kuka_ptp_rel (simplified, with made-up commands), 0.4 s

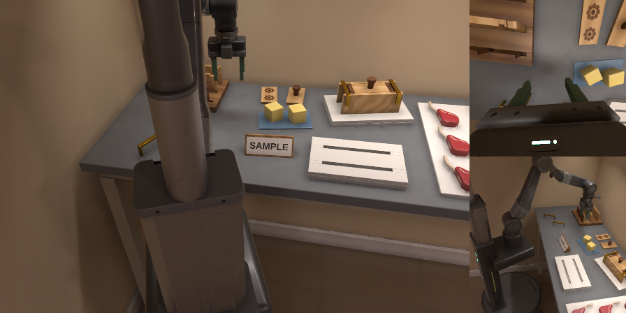R joints 11 35 75 0 70 1, 565 -166 143, 0 0 -100, -21 -98 0, 70. Torso joints 457. Base. Camera -524 -8 704, 77 -12 -63, -18 -98 -4

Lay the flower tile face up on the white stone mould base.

PTP_REL {A1 6.47, A2 10.28, A3 -14.81, A4 -0.02, A5 4.46, A6 -4.99}
